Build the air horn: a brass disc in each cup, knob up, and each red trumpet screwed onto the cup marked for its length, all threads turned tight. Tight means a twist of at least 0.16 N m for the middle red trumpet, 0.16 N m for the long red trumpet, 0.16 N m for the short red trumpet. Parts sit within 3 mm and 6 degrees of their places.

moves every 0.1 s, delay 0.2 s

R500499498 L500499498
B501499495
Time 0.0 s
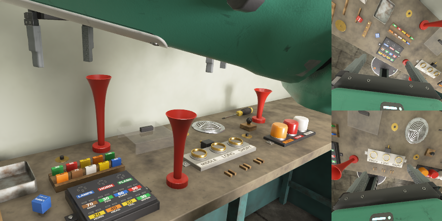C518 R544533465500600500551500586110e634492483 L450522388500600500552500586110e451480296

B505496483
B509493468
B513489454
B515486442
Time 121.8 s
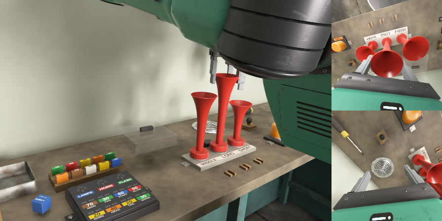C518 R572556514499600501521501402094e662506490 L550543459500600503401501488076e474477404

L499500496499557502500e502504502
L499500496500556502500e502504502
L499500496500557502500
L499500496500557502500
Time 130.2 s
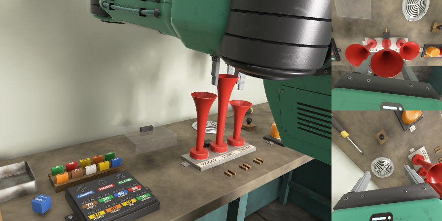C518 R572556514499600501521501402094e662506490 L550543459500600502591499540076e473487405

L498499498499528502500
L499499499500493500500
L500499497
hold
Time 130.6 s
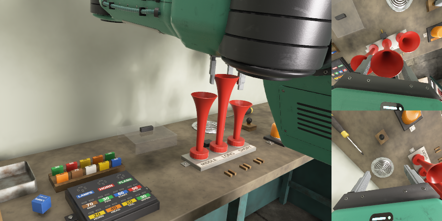C518 R572556514499600501521501402094e662506490 L550543459500600502600500509076e473487405

hold
hold
L500499498500500500517
hold
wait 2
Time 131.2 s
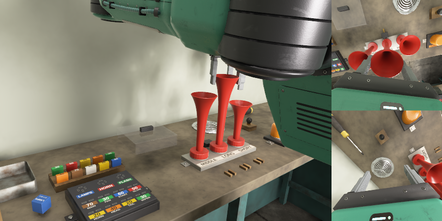C518 R572556514499600501521501402094e662506490 L550543459500600502598500522075e474486405

L500496499
L499487498
L500476496500500500517
L502465491
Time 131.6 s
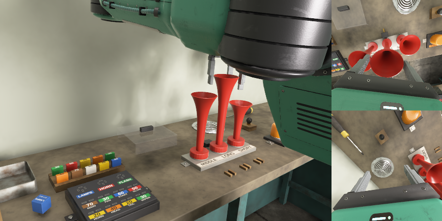C518 R572556514499600501521501402094e662506490 L550543459500600502598500522093e474486405

L505463484
L508469471499500500500
L511479462
L511488462
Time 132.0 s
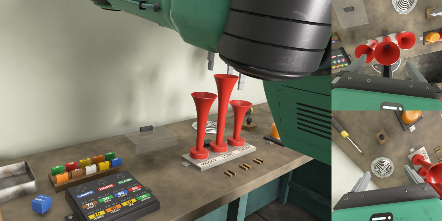C518 R572556514499600501521501402094e662506490 L551530455500600502598500522110e474479404

L510494466
L509497470
L507498476
L505499483e500497499
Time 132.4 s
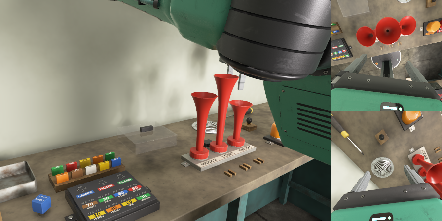C518 R572556514499600501521501402094e662506490 L557524440500600501598500522110e473475402

L503500488e500497499
L501500493
L500499497
hold
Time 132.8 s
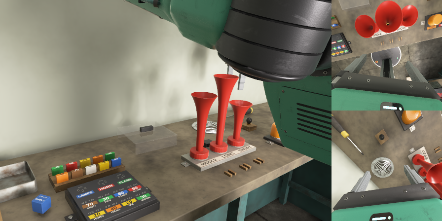C518 R572556514499600501521501402094e662506490 L559523433500600501598500522110e473473401

hold
hold
hold
hold
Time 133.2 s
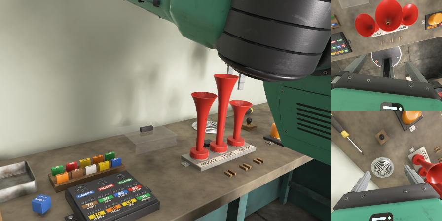C518 R572556514499600501521501402094e662506490 L559523433500600501598500522110e473473401

hold
hold
hold
hold
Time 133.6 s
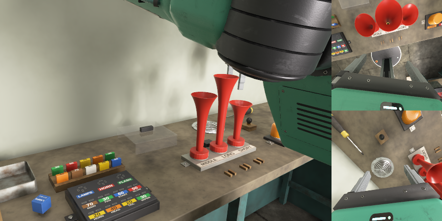C518 R572556514499600501521501402094e662506490 L560523433500600501598500522110e473473401

done
